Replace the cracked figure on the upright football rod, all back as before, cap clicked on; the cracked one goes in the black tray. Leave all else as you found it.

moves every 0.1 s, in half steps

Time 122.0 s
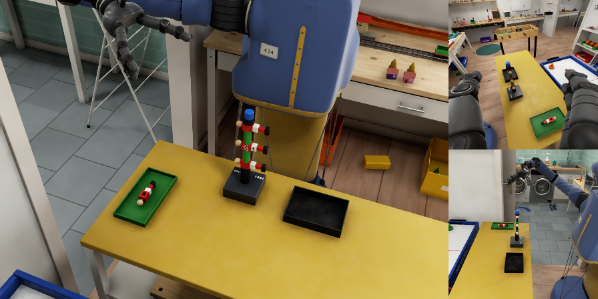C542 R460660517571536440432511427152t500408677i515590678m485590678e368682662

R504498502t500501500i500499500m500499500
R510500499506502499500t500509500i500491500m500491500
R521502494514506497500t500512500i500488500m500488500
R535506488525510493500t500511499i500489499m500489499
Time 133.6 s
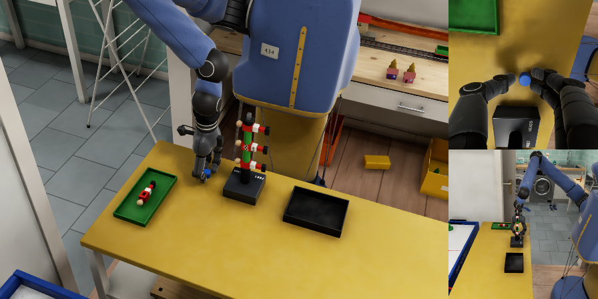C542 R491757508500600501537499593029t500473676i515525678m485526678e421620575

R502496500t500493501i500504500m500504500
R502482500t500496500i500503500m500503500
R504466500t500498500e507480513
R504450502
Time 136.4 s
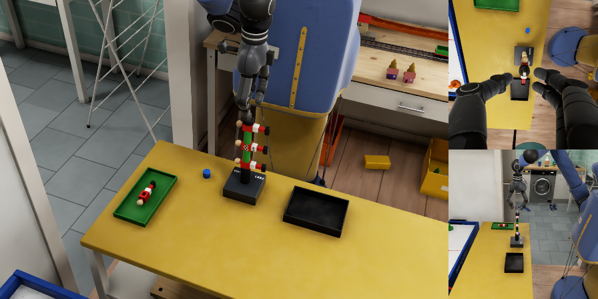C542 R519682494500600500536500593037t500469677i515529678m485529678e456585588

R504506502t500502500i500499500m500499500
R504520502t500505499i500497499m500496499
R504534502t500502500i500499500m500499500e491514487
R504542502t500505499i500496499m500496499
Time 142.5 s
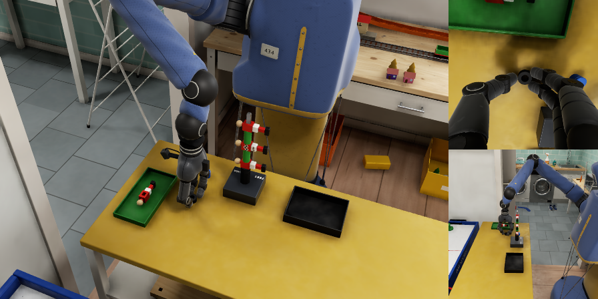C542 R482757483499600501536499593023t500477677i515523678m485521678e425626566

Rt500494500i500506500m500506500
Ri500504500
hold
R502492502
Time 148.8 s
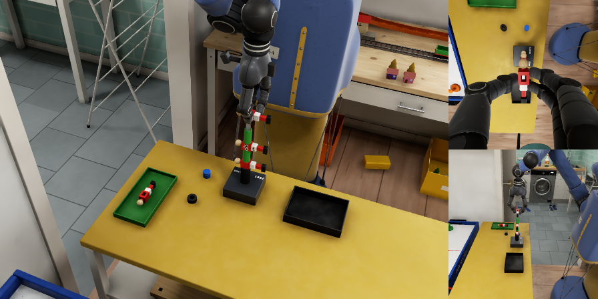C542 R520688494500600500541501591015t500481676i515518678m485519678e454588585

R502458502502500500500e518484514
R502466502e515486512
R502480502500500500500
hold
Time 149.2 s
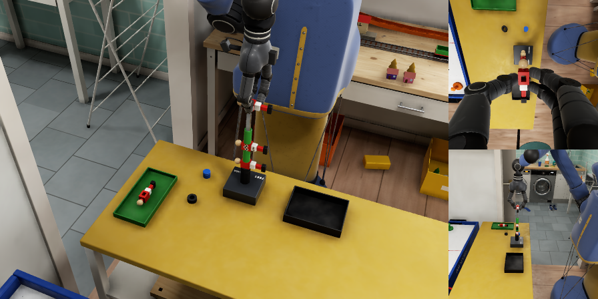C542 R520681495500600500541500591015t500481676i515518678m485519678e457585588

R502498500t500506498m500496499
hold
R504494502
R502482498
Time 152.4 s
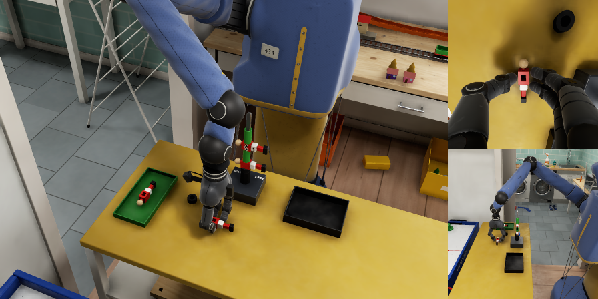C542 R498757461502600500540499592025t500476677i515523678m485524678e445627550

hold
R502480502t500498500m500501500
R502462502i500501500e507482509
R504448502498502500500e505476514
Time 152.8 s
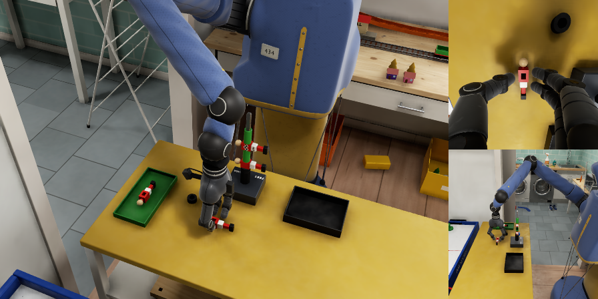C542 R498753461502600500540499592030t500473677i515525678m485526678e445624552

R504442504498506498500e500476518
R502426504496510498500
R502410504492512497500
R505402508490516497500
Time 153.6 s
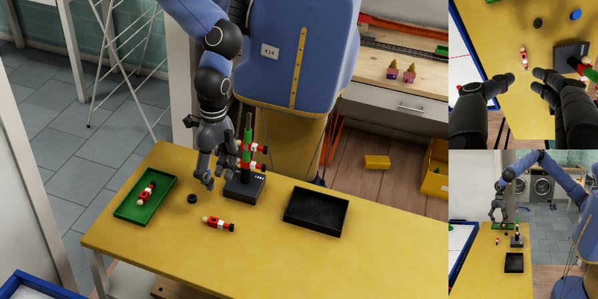C542 R499715464506599486560507580031t500472677i515526678m485526678e438608571

R509400525487524491500
R511402529485524489500
R514404537485526489500e464480562
R517410547487526487500e467480566
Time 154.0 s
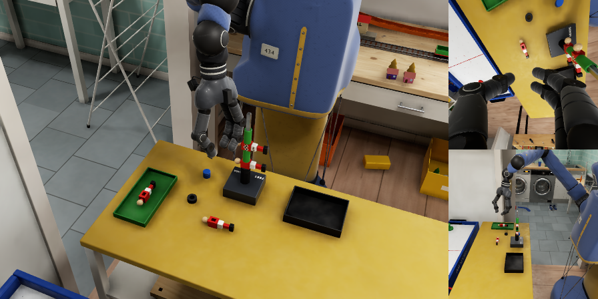C542 R501694470510596474575511565031t500472677i515526678m485526678e431603585

R522416554487524487500
R525432566489522487500
R528448576489520487500
R530474579491520487500e458506559
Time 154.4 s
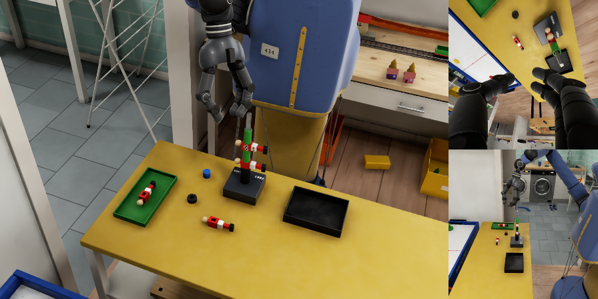C542 R505678484513592462586508550031t500472677i515526678m485526678e422601600

R535498583491518489500e459510552
R538526577491516489500e459522536
R535550565493514489500e460528520
R529564545495512490500e468530501
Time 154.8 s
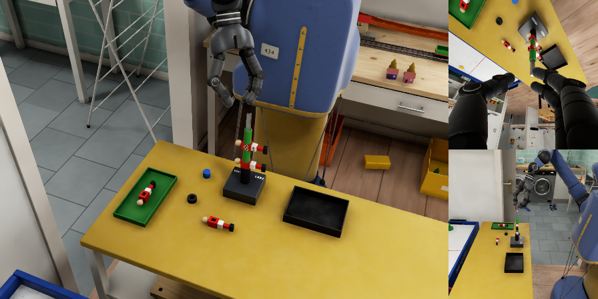C542 R512683501515587453593504538031t500472677i515526678m485526678e414603609

R525566526497508492500e476528486
R521552506497506494500e486524481
R514532497498504496500e490520483
R508516497e491514491
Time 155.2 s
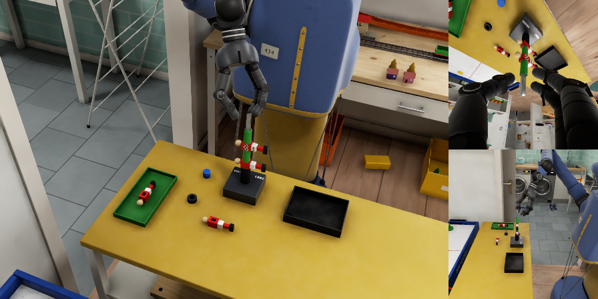C542 R516695503516585450595501532031t500472677i515526678m485526678e412607605

hold
R502498502
hold
R504500500t500501500
R505512491
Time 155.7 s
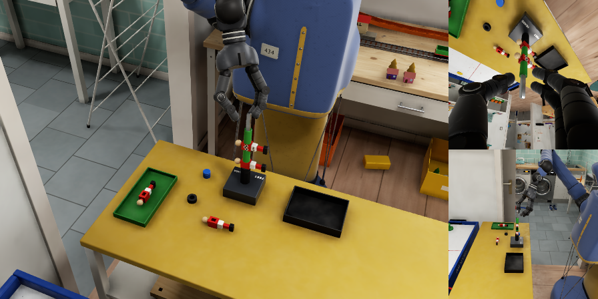C542 R516695503517585450595500532031t500472677i515526678m485526678e412608604

R506526481
R509538475
R511542475e501520466
R510534483e499516474
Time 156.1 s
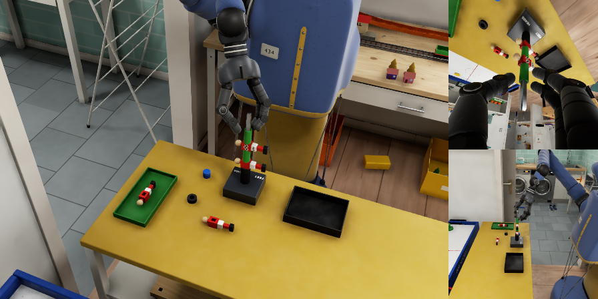C542 R518703497517585450595500532030t500473677i515526678m485526678e414611597

R507520489500500500500e496512484
R504508498
hold
hold
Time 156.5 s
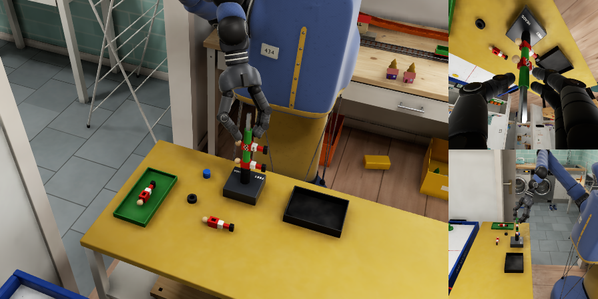C542 R518706496517585450595500532030t500473677i515526678m485526678e414612595

Rt500505500i500495500m500496500
R504498500t500506500i500494500m500495500
Rt500506500i500494500m500495500
Rt500506500i500494500m500495500
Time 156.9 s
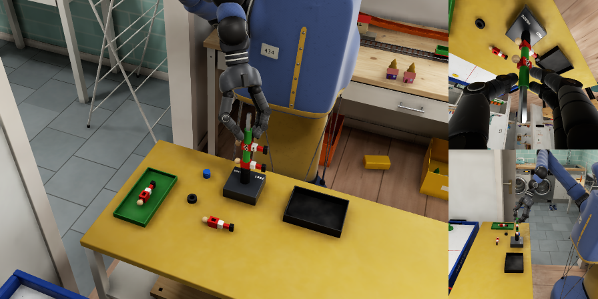C542 R518707496517585450595500532019t500479677i515520678m485521678e414612594

Rt500506500i500494500m500495500
Rt500506500i500494500m500495500
Rt500500499i500499500m500495500
Ri500499499m500495500
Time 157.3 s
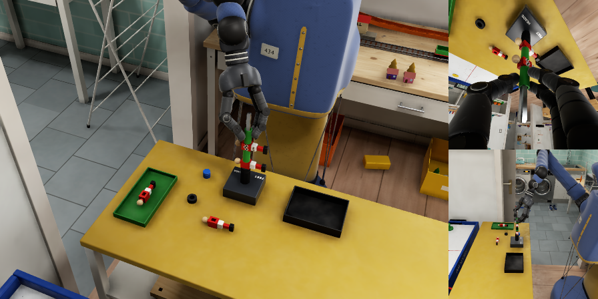C542 R518706496517585450595500532013t500481677i515518679m485516678e414612595

Rt500503499i500497499m500499500
Rt500508498i500494498m500498499
Rt500512497i500492498m500496498
Rt500513496i500490497m500494497
Rm500494497
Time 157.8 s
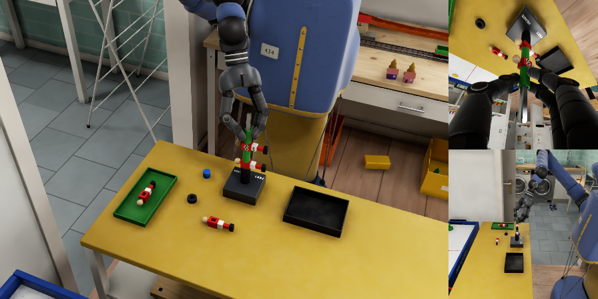C542 R518707496517585450595500532009t500484677i515517679m485515678e414612595

Ri500490496
hold
hold
R504482502
R504464502
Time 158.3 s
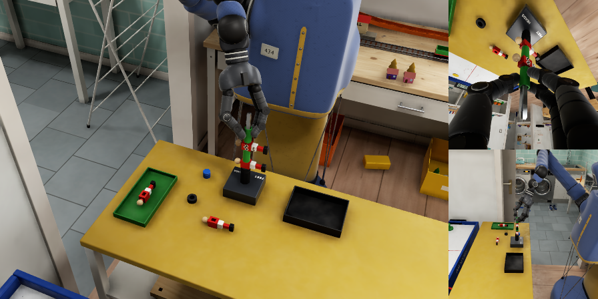C542 R518704496517585451595500532009t500484677i515516678m485514678e414611595

R504454504
R504452502e498488520
R504450502e500486522
R504450502e500486522
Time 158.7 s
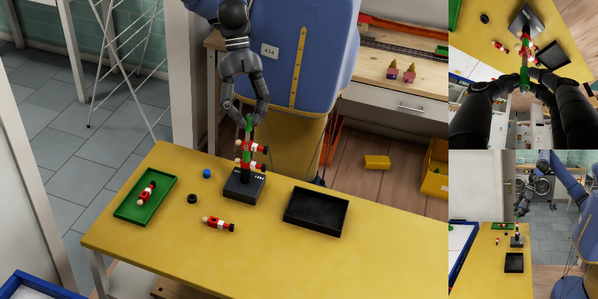C542 R518694496517585451595500532009t500483677i515516678m485515678e415608599

R504450502e500488520
R504450502e500488518
R504450502e502488518
R504450500e502488518
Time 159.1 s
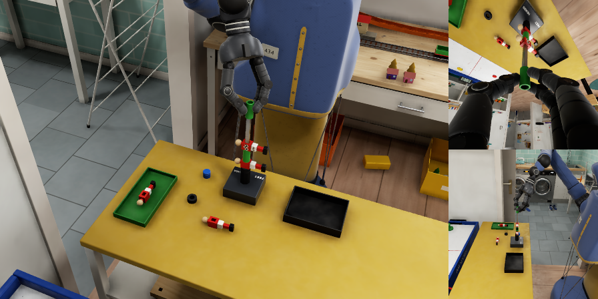C542 R518684496517585450595500532009t500484677i515516678m485515677e417604603

R504456500e501490514
R504464500e499494510
R502478500e497498506
Re494502505
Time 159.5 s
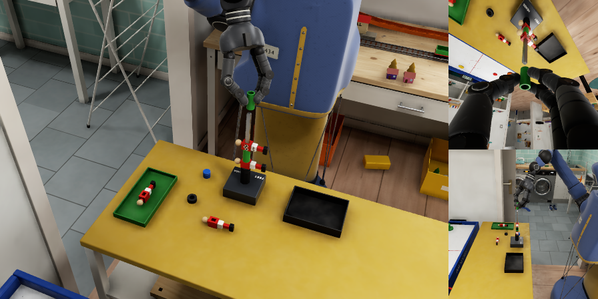C542 R518678496517585451595500532009t500484677i515517679m485515677e418602605

hold
hold
R502484500
R498470496
R487472487
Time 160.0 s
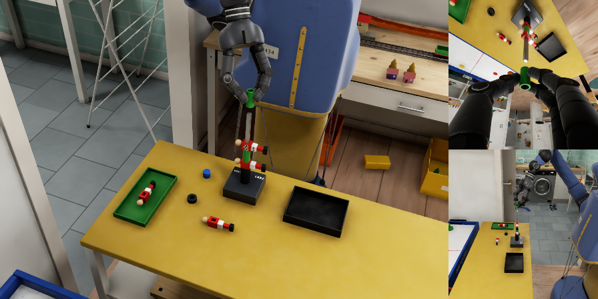C542 R518675495517585451595500532009t500484677i515517679m485515677e418601606

R475486474
R460508462502500500500e483518494
R449526451e479526488
R445542449502500502500e476534480
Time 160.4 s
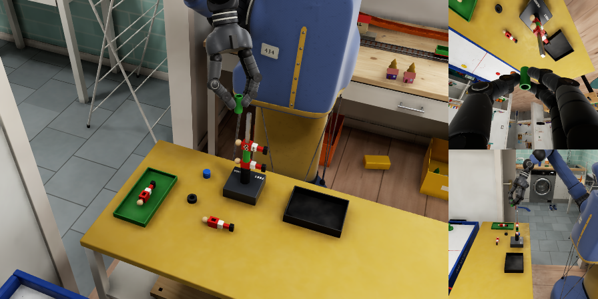C542 R509676487517586452595499533009t500484677i515517679m485515677e416604605

R442552448e475538476
R445556449502500502500e475540476
R445558451e477540474
R447564451502502502500e479540474
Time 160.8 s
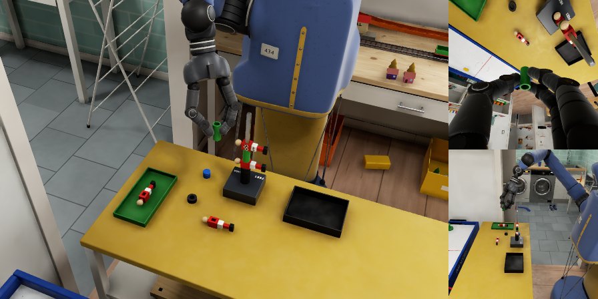C542 R496689475516587454594500533009t500484677i515517679m485515677e411612599

R449566453e481540472
R451568455502500502500e483542472
R453570457502500502500e483542470
R456572458502500502500e485544469
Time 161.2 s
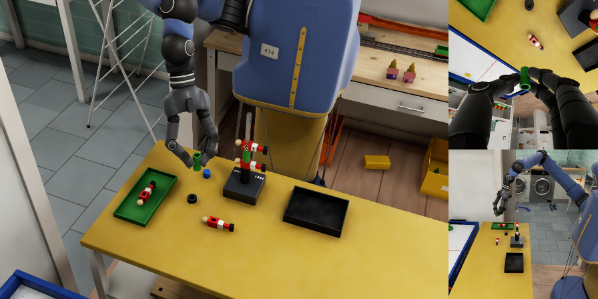C542 R484705465516588456595499532009t500484677i515517679m485515677e409620592

R456574460502500502500e487544469
R458578462502500502500e489546467
R460578466502502502500e489546467
R465582469e489548469
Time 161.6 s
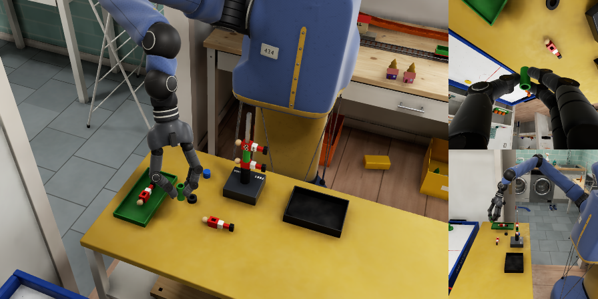C542 R474723456515590459595499532009t500484677i515517679m485515677e407629585

R469584471500500502500e491548469
R476582478e491548471
R484578484500500502500e491546473
R491564493e494540479
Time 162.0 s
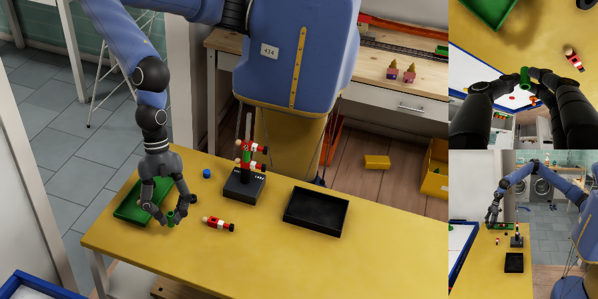C542 R468742450514590460595500532009t500484677i515517679m485515677e405638579

R498544496500500500500e495530486
R502528500
R502522502t500508497i500492498m500496499
R502520502t500503499i500497499m500499500
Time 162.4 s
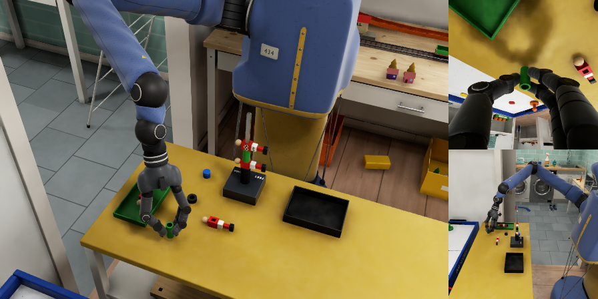C542 R467751450514590460595499532009t500484677i515517679m485515677e404643577

R502518502t500499500i500501500m500501500
R502510502t500498500i500502500m500502500
Rt500497500i500503500m500503500
Rt500496500i500504500m500504500
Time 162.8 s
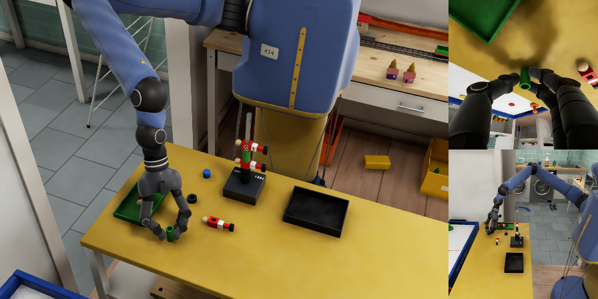C542 R467754450514590460595499532014t500482677i515520679m485517678e404644576

Rt500490499i500508499m500510500
Rt500492499i500505499m500507500
hold
Rt500498500m500502500
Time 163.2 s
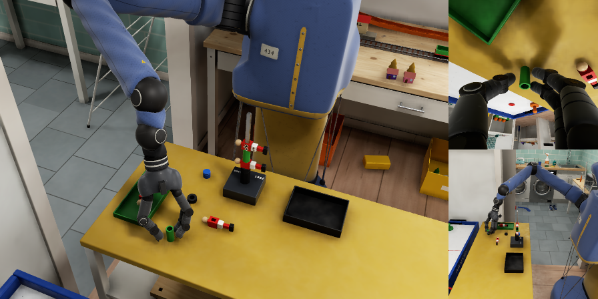C542 R467753450514590460595499532029t500473676i515525678m485525678e404644576

R503484506t500498500i500502500m500502500
R501470510
R497458514i500501500
R498454516e498478518
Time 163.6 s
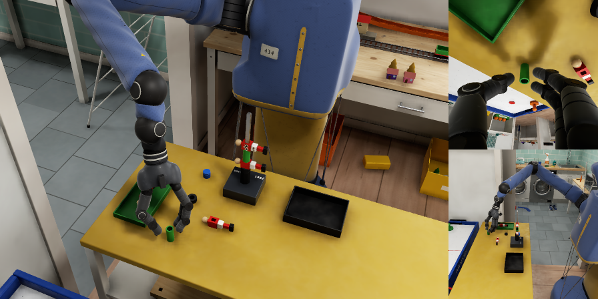C542 R467748452514590460595499532033t500472677i515527678m485527678e403642579

R500446520500496500500
R507438525500490500500
R518432538502482498500
R529428549502476498500e490472541
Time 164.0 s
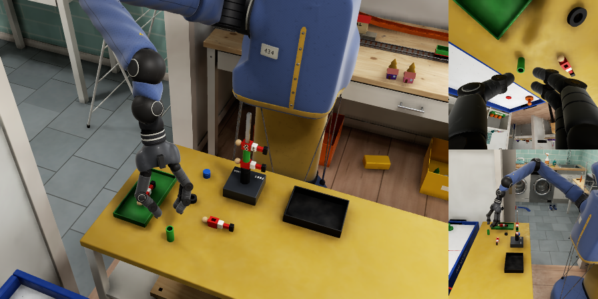C542 R468736457518590461592499539033t500471677i515527678m485527678e401636586

R538430556500470498500e490472543
R546434558500466496500e488480541
R548442553499466494500e488488535
R549448551499466494500
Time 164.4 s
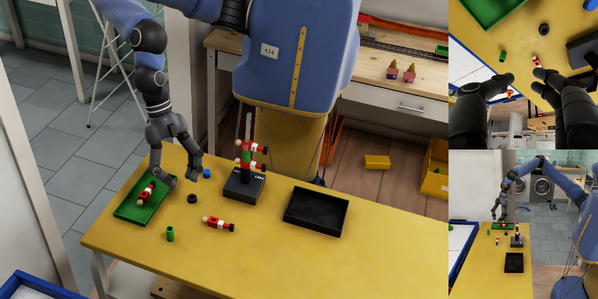C542 R477721470529589465580498560033t500471677i515527678m485527678e399630596

R552452553497466494500
R552454553497466494500
R554456553495464492500e489498527
R560458554495464492500
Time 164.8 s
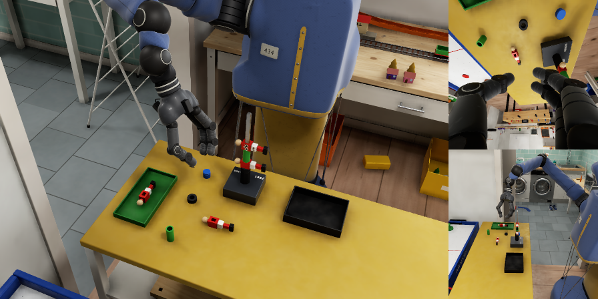C542 R488712482540587471562497579033t500471677i515527678m485527678e397628602

R564460556495468492500
R570462557493468491500
R570472553493472493500e489506515
R565482546495478494500e496504504
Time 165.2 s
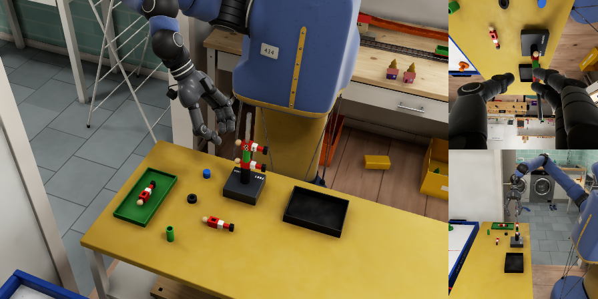C542 R502704494550583477542500591033t500471677i515527678m485527678e396628606

R553496531497486494500e496508498
R538508514500492496500
R521508504500496498500
R510502501500498498500
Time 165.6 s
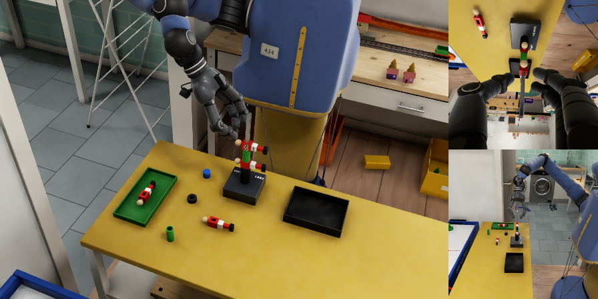C542 R510704498554582480536500593033t500471677i515527678m485527678e396628605

hold
hold
R512512497t500502500i500499500m500499500
R521526492t500503499i500497499m500498499
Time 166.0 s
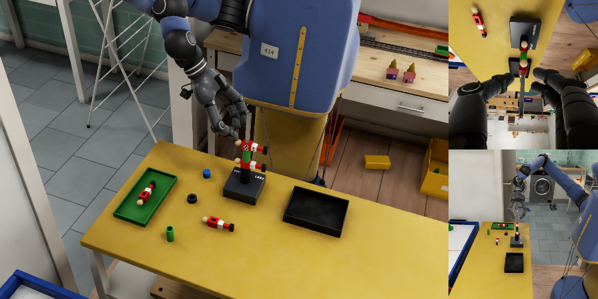C542 R511706498554581480535500594032t500472677i515527678m485527678e396629604

R529538489t500501500i500499500m500499500
R531542491
R525534493498502500500
R518520496
